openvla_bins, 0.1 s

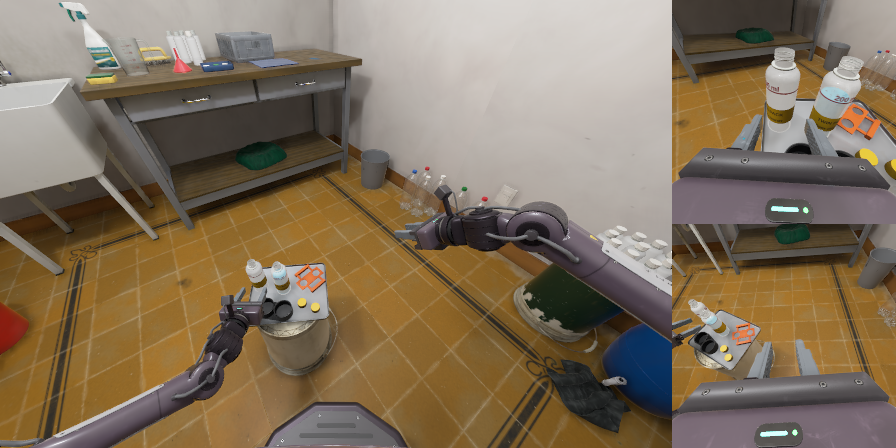R 188 19 613, -46 4 89, 80 -42 43, 32. L -272 225 741, 0 -36 93, 100 0 0, 61. Base. Camera 1150, 0 -72 -69

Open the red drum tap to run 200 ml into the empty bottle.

128 128 128 128 128 128 75 127 128 129 128 128 128 142 128 128 128
